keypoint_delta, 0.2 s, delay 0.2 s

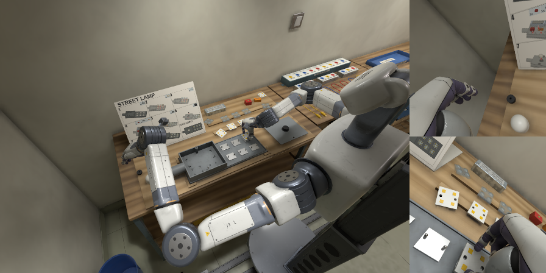R 198 793 761, -4 100 -1, -43 0 90, 18, tips 15 24 124, 15 69 125, 7 45 63, -10 43 56, -22 42 51. L -277 651 490, 0 100 0, 94 0 -35, 96, tips 15 12 123, 21 -106 124, 4 -106 125, -13 -107 122, -28 -104 102. Base. Camera 854, -3 72 69, 100 4 0

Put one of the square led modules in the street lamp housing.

R500513500494499514507499487t501520494i503481494m500500500r500500500l501500500 L500500500 B500500500
